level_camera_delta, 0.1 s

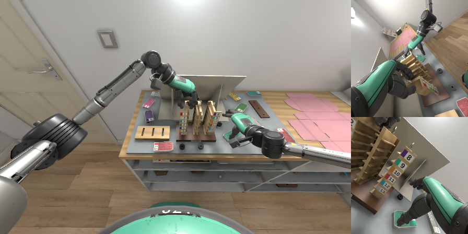R 253 446 349, -5 91 42, -12 -42 90, 96, tips 15 -12 123, 21 106 124, 4 106 125, -13 107 122, -28 104 102. L 46 334 372, 11 99 1, -99 11 -5, 23, tips 15 -28 125, 24 -66 126, 7 -65 126, -10 -40 66, -21 -39 59. Base. Head 0 45. Camera 539, 0 74 67, 100 0 0

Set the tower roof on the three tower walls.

R500500500t500500500m500500500r500500500 L500483499500500500501t499500500i500499500m500500500r500500500l500500500 B500500500
